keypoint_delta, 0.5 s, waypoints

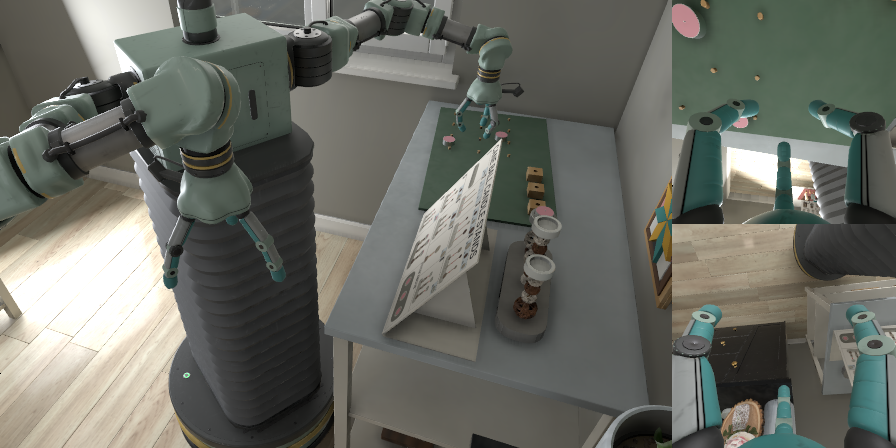R -154 487 511, 0 100 0, 82 0 57, 142, tips 0 -82 147, 71 41 147, -71 41 147. L 408 733 1298, 0 100 0, 42 0 -91, 64, tips 0 40 146, 35 -20 147, -35 -20 147. Base. Camera 857, 0 65 76, 100 0 0

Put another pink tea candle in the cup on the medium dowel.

R500500500500500500500500500t500500500 L449560600506500501492499504t500500500i500500500m500500500 B500500500
